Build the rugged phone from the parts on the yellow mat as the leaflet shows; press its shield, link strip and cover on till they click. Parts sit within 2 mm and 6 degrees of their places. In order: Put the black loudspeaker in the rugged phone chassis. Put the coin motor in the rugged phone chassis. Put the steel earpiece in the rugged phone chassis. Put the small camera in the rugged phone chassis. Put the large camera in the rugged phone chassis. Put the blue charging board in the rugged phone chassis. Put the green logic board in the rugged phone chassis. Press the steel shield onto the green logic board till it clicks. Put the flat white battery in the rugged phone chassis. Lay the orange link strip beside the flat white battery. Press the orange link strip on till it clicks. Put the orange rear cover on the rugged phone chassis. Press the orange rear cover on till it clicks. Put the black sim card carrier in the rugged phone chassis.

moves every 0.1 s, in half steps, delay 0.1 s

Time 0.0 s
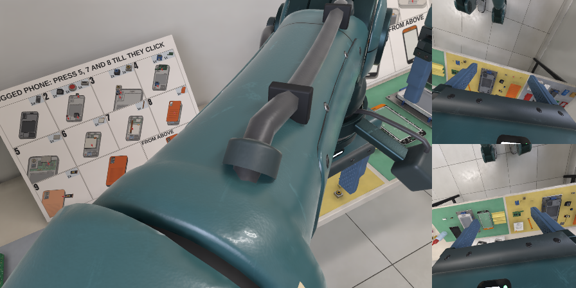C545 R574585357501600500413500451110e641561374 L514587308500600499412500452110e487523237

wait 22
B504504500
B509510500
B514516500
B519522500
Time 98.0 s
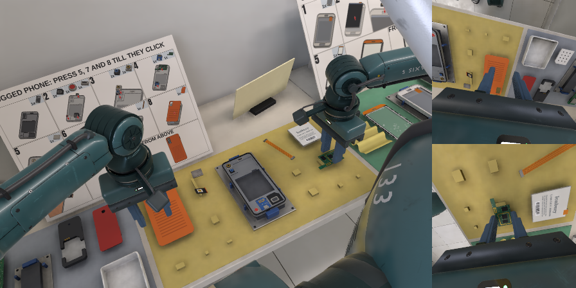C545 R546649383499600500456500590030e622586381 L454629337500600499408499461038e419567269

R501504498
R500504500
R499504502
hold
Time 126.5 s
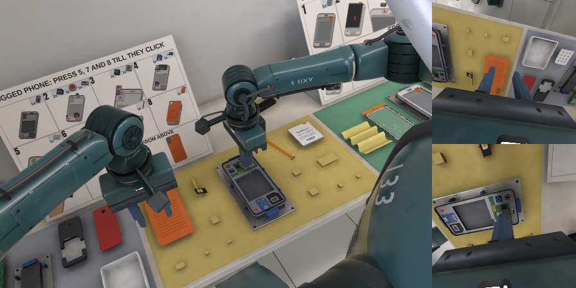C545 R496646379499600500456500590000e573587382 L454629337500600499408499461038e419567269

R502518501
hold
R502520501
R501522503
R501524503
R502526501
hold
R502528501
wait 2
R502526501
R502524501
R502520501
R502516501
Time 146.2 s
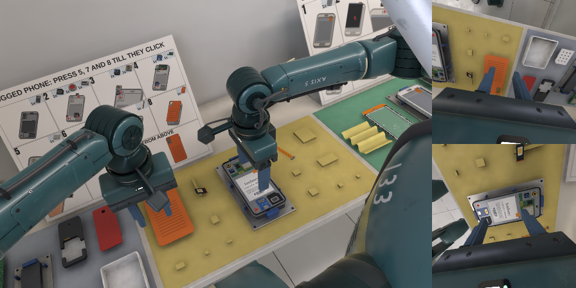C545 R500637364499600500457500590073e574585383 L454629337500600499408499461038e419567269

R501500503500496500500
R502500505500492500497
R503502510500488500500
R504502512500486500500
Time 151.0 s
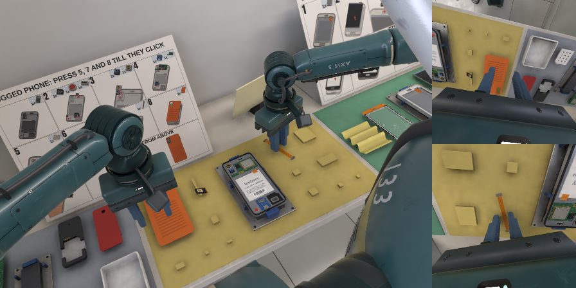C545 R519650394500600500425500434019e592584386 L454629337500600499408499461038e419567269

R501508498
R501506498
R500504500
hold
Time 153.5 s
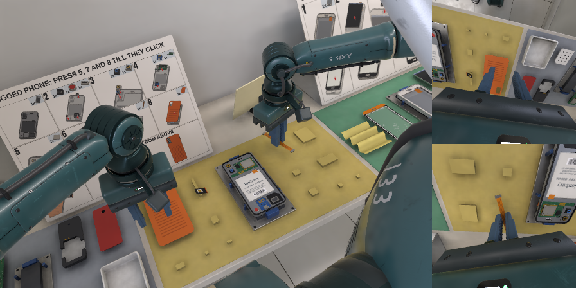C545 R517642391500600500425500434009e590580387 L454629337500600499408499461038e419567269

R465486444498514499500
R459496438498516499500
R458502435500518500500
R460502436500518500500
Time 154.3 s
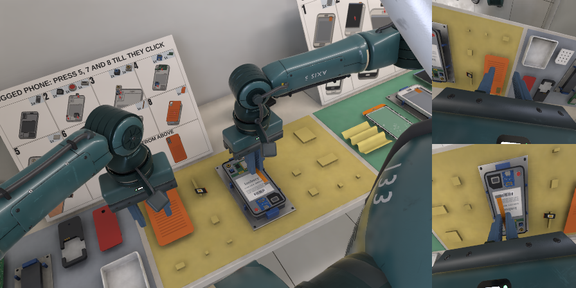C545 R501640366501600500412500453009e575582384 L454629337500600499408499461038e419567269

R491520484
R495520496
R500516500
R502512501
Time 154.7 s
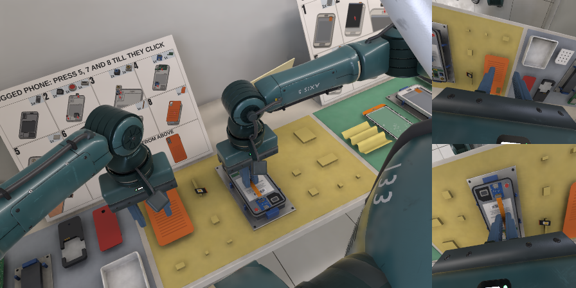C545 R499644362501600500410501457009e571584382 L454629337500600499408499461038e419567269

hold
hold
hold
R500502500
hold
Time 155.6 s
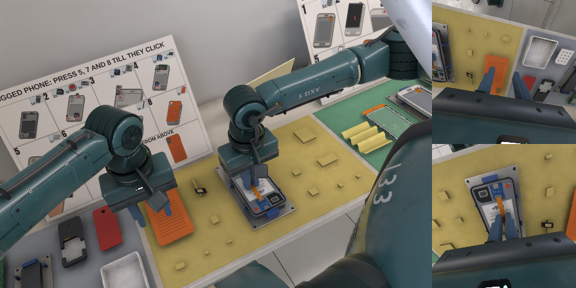C545 R499646362501600500410500457009e572585382 L454629337500600499408499461038e419567269

hold
hold
R500500500500500500506
hold
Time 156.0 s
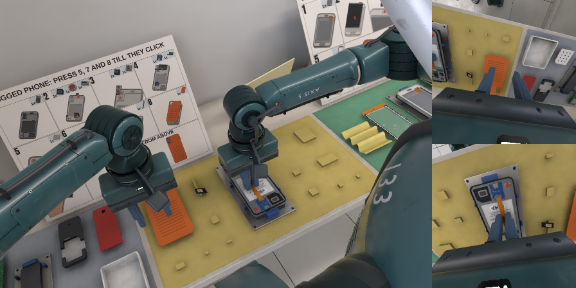C545 R499646362501600500410500457010e571585382 L454629337500600499408499461038e419567269

hold
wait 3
R499496502
R499492502
R499488504
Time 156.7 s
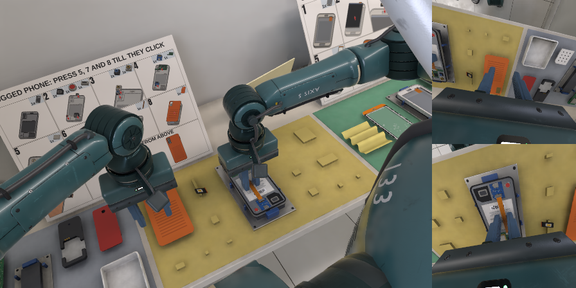C545 R499646362501600500410500457015e571585382 L454629337500600499408499461038e419567269

R495488509500500500497
R491492520
R487498529500500500496
R486502533
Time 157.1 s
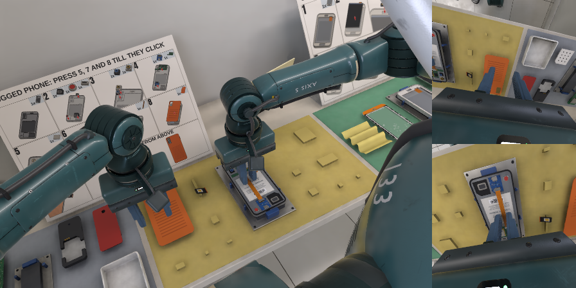C545 R497644365501600500410500457010e571584382 L454629337500600499408499461038e419567269

R484504531500500500497
R489506519
R495506509500500500497
hold
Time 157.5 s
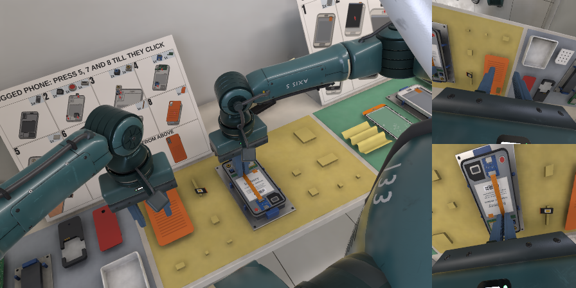C545 R495645371501600499410501457000e569584381 L454629337500600499408499461038e419567269

R500502500
R500502500
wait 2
R498502499
hold
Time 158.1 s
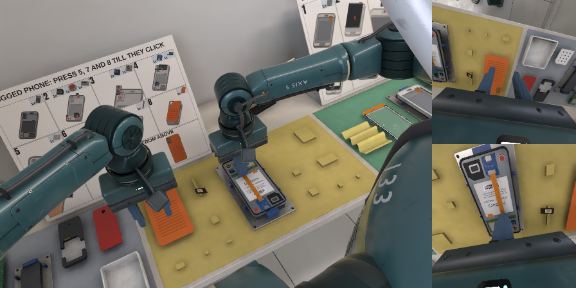C545 R495645371501600499410501457000e569584381 L454629337500600499408499461038e419567269

R498504499
R500504500
R500506500
R500506500
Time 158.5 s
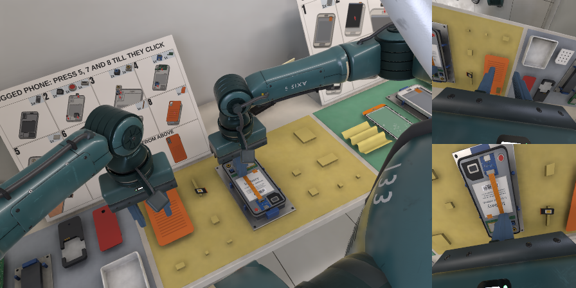C545 R494646371501600499410501457000e569584381 L454629337500600499408499461038e419567269

R500508500
R500510500
R498512499
R498514499
R499516502
hold
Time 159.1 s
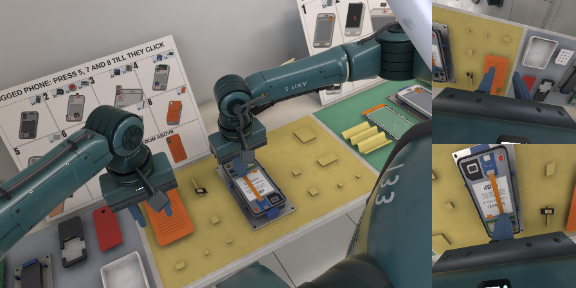C545 R494646371501600500410501457000e568584381 L454629337500600499408499461038e419567269

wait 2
R499512502
R499508502
R499504502
R499498502
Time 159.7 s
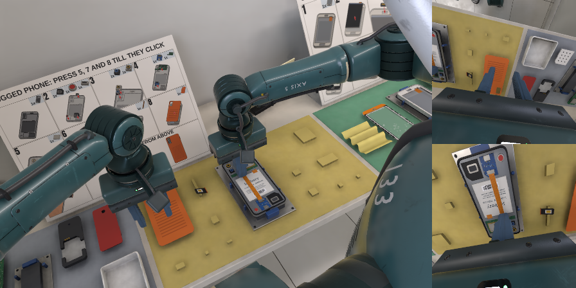C545 R494646371501600499410501457000e568584381 L454629337500600499408499461038e419567269

R501490498
R505486491501500503500
R511486481
R518492464500500500500
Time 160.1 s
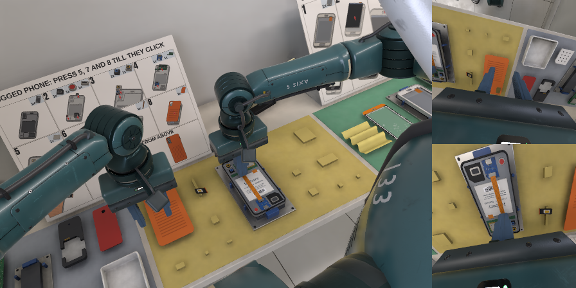C545 R495644369500600500410500457000e569584381 L454629337500600499408499461038e419567269

R522498451
R525502443
R525502443
R521504454
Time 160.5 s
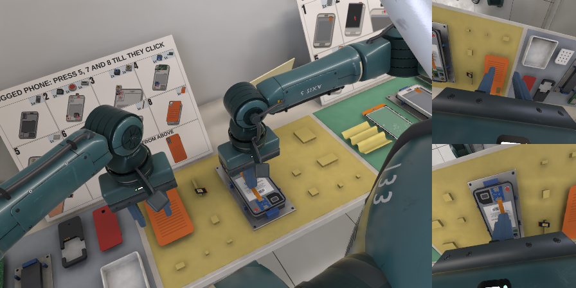C545 R500643359500600500410500457000e572584382 L454629337500600499408499461038e419567269

R516506468
R509506482
R503506492
hold
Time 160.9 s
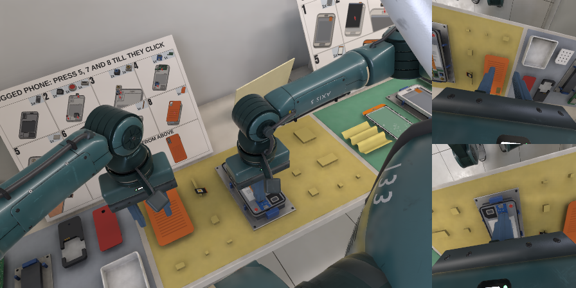C545 R503644353500600500410500457000e572585382 L454629337500600499408499461038e419567269

R500502500
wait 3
R502502501
hold
R500504500
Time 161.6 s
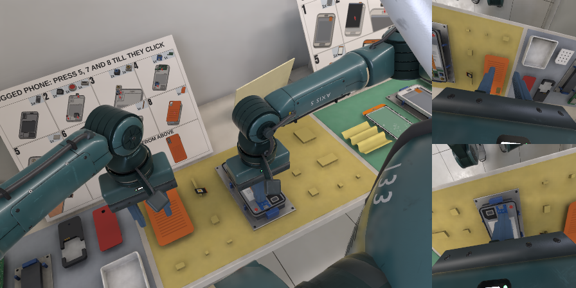C545 R503645353500600500410500457000e573585382 L454629337500600499408499461038e419567269

R500506500
R501508498
R501508498
R501508498
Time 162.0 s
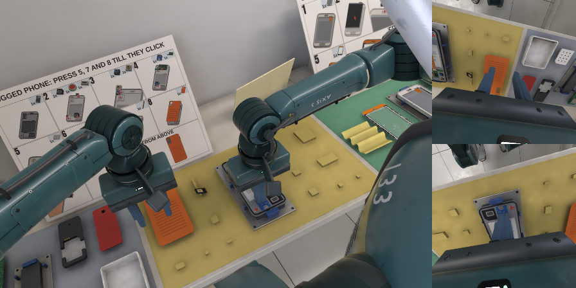C545 R503646353500600500410500457000e573586382 L454629337500600499408499461038e419567269

R501512498
R503514499
hold
R503516499
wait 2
R503514499
R503512499
R503510499
R501506498
R501500498
R501490498500500500509
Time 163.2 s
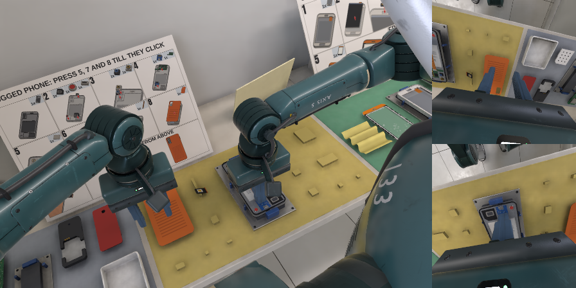C545 R503646353500600500410500457000e573586382 L454629337500600499408499461038e419567269

R501476498
R502464501500500500511
R514464507500498500500
R531470516500496500504
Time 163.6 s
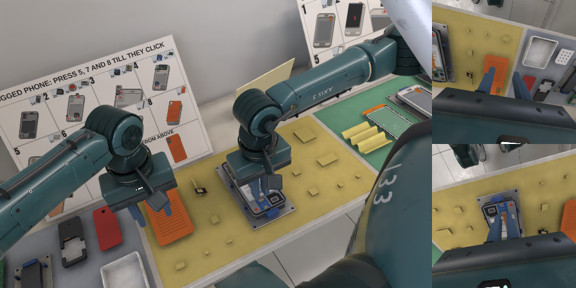C545 R504640352500600500410500457011e573584383 L454629337500600499408499461038e419567269

R549480529500494500500
R563488536498492499503
R573490540498490499500
R575488540500490500503
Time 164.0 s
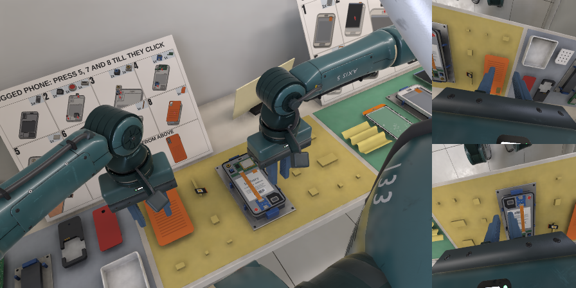C545 R517636360500600499413500451018e589580387 L454629337500600499408499461038e419567269

R574490542501490498500
R571492543501490498503
R573492544500490500500
R576492543500490500503
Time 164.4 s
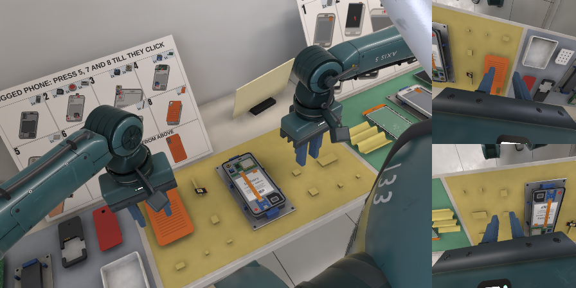C545 R531634368500600500416500445024e602578387 L454629337500600499408500461038e419567269

R572492542501490498500
R566490539501492498500
R558492532500494500500
R552494528500494500503
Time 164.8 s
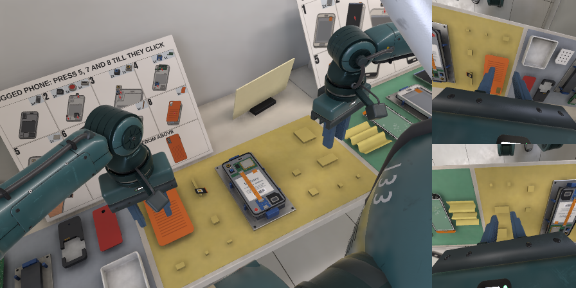C545 R547632377500600500420500440027e620575384 L454629337500600499408500461038e419567269

R539496521
R526496516501496498500
R514498509
hold
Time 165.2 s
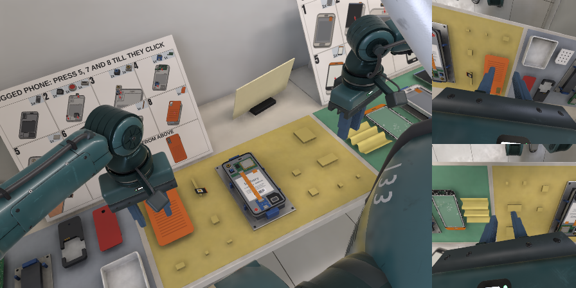C545 R554631382500600500422500437030e629574380 L454629337500600499408499461038e419567269

hold
R500500500
L499502502500500500509
L498508512
L495516524500498500519
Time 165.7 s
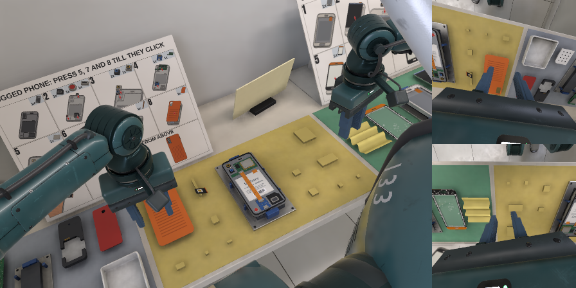C545 R555631382500600500422501437030e630574380 L454630338500600499408499461047e419567270

L495524537
L495532547500498500522
L497536554500498500500
L496538556500498500518
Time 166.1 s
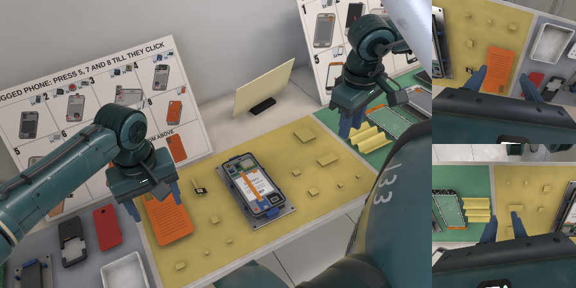C545 R555631382500600500422501437030e630574380 L453637348500600498409500459078e422570279

L495538547500498500500
L495540537
L495536524502498501500
L497532509e505506510
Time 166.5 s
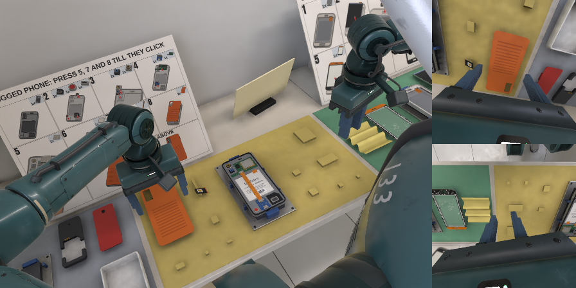C545 R555631382500600500422501437030e630574380 L452645356500600498409499458089e425575286

L497526503e502502505
L498518499e501508498
L499510497e501508498
Le500502500
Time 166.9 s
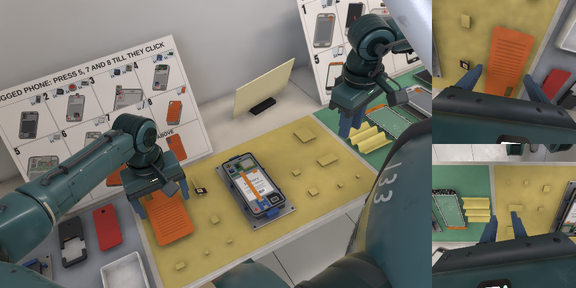C545 R555631382500600500422501437030e630574380 L451649356500600498409500458089e425575287

hold
hold
hold
hold
L499502502
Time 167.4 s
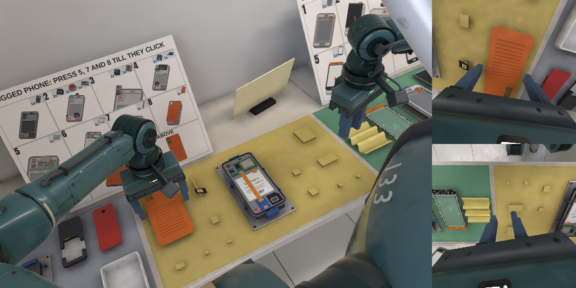C545 R555631382500600500422501437030e630574380 L451649356500600499409499458089e425576287

L499504502500500500497
L500506500
L501508498500500500496
L501510498
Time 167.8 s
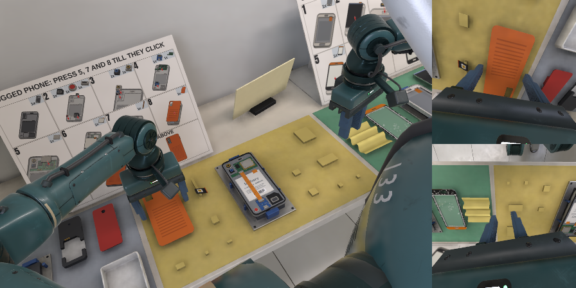C545 R555631382500600500422501437030e630574380 L451650356500600498409499458085e425576287

L500510500
L500508500
hold
L501502498
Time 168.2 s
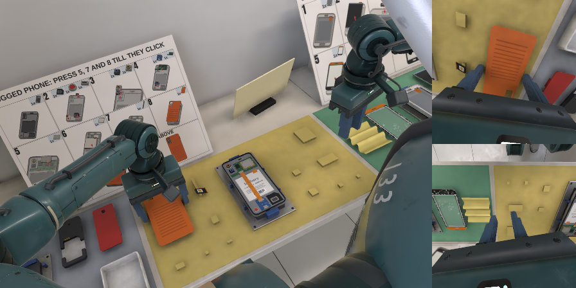C545 R555631382500600500422501437030e630574380 L451652356500600498409499458085e425577287

hold
hold
hold
L500500500500500500497
L499500502500500500496
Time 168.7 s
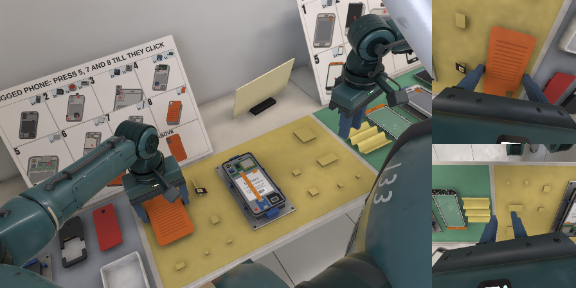C545 R555631382500600500422501437030e630574380 L451652356500600499409500458085e425577287

hold
L500500500500500500497
hold
L500500500500500500497
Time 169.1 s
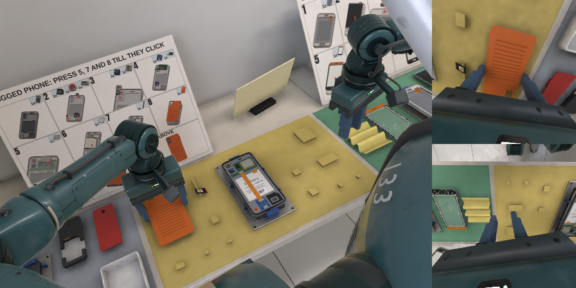C545 R555631382500600500422501437030e630574380 L451652356500600499409499458078e425577287

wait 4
L500498500
L500494500
L502486501
L504480500
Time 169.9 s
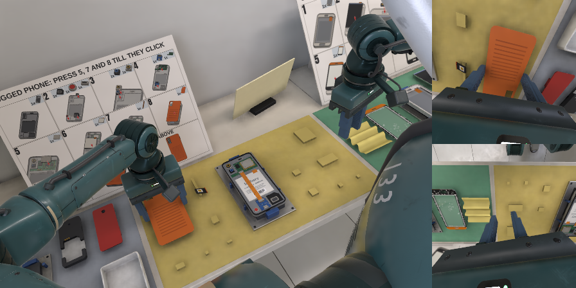C545 R555631382500600500422501437030e630574380 L451651356500600498409499458077e425577287

L507470498
L511464500
L520462503
L532466505
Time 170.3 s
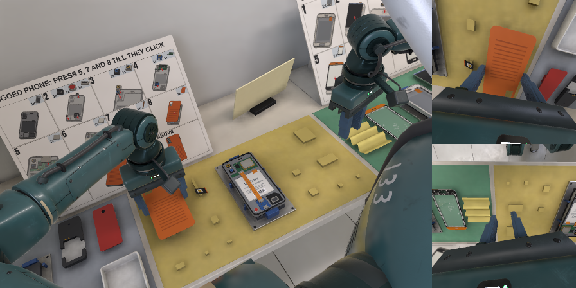C545 R555631382500600500422501437030e630574380 L454644356500600499409499458077e425574287

L548478509
L557492513e517496534
L567498516e523496542
L571502516e525500543
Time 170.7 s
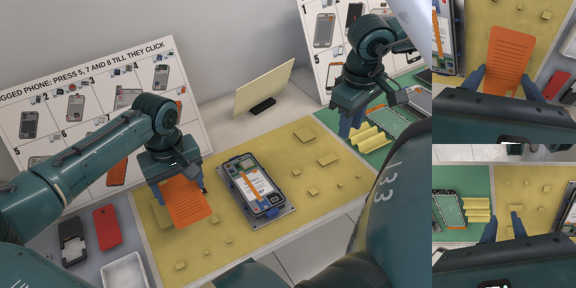C545 R555631382500600500422501437030e630573380 L464640359500600499409499458077e427573291

L569502515e525502541
L566498518
L565498520
L566502518
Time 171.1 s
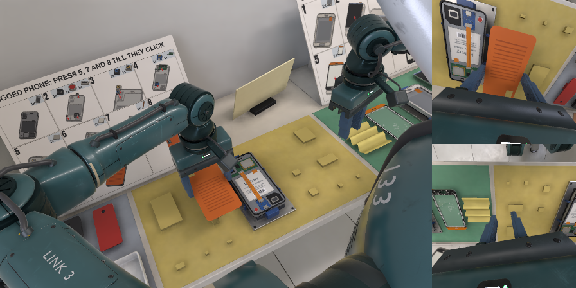C545 R555631382500600500422501437030e630574380 L479641362500600498409499458077e433573301

L567502516
L565502515
L561504514
L553506513
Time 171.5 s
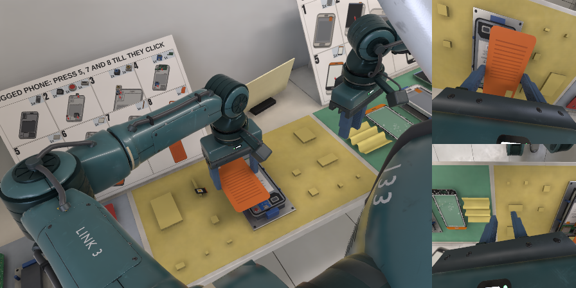C545 R555631382500600500422501437030e630574380 L495641366500600498409499458077e443575312

L535510509
L518514504
L503516503
L497516501e502502501
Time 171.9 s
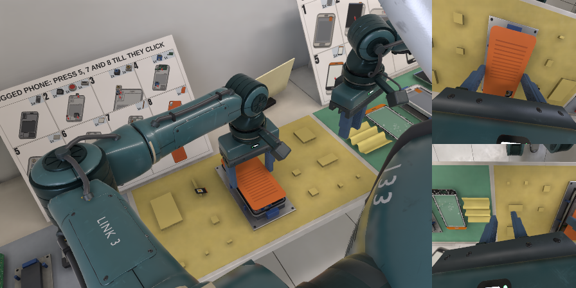C545 R555631382500600500422501437030e630574380 L500644368500600498409499458077e446577315

L500512500
L502508501
hold
L500502500
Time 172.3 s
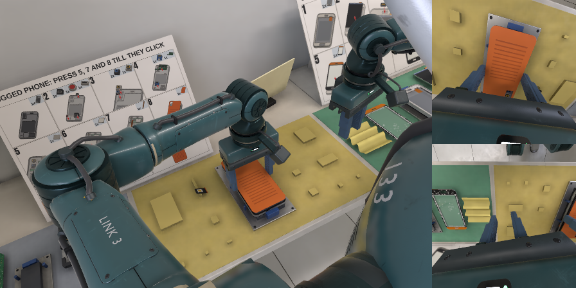C545 R555631382500600500422501437030e630574380 L500646368500600498409499458077e446577315

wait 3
L499500497
L501502498
L501504498
hold
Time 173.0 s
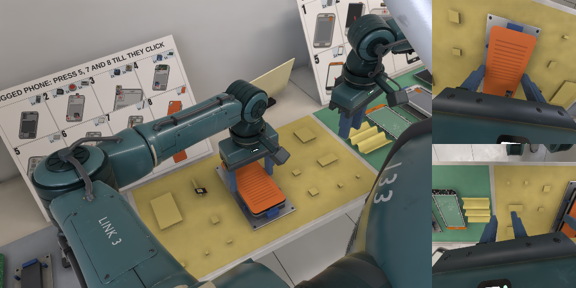C545 R555631382500600500422501437030e630574380 L500646368500600499409500458077e446577315

L500502500
L500502500
hold
hold
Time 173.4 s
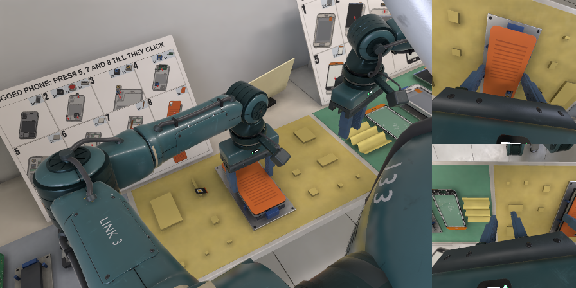C545 R555631382500600500422501437030e630574380 L500647368500600499409500458077e446578315

hold
hold
L502500501
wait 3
L501502498500500500507
hold
